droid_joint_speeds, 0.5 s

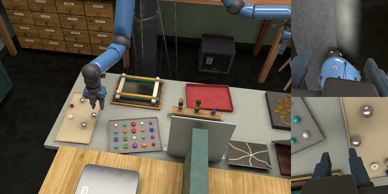R joints 52 15 92 0 -107 -11, 359 -576 118, 0 1 -100, -65 -76 -1, 34. L joints 35 36 66 1 -102 0, 547 528 170, 0 0 -100, 57 -82 0, 94. Torso joints 826. Base. Camera 1187 -816 1078, -58 36 -73, 53 85 0

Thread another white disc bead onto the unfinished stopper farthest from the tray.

[0.44, 0.20, -0.53, 0.00, 0.33, -0.44, 0.64, 0.00, 0.00, 0.00, 0.00, 0.00, 0.00, 0.00, 0.000, 0.000, 0.000, 0.000]
